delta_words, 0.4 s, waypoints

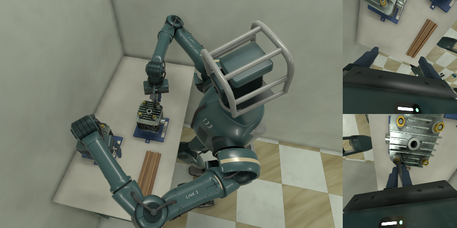R -62 820 617, 0 100 2, -99 0 -14, 12. L -248 739 292, -1 100 0, 100 1 2, 110. Base. Camera 1016, 1 84 54, 100 -1 0

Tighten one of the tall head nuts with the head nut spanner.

R down 2 close 12 L right 0 B500500500
